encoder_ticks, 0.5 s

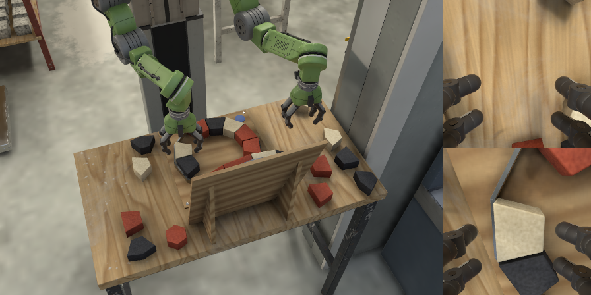R joints -14 -3 29 81 126 139 65, 465 -105 67, -2 -1 -100, 25 97 -1, 69, tips 18 -43 147, 18 42 146, -18 43 146, -18 -43 147. L joints 12 2 29 77 126 139 17, 500 287 85, 0 0 -100, 13 99 0, 66, tips 18 41 146, 18 -41 146, -18 -40 146, -18 41 146. Torso joints 829. Base. Camera 1368 -289 1161, -60 21 -77, 33 94 0
1893,2009,2383,2974,3486,3632,2782,69,18,-43,147,18,42,146,-18,43,146,-18,-43,147,2184,2076,2381,2926,3486,3634,2240,66,18,41,146,18,-41,146,-18,-40,146,-18,41,146,829,0,0,2048

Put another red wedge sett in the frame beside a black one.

2099,1992,2451,2939,3476,3647,2465,70,18,-43,147,18,43,146,-18,42,146,-18,-43,147,2184,2075,2381,2926,3486,3634,2240,66,18,41,146,18,-42,146,-18,-41,146,-18,42,146,829,0,0,2048
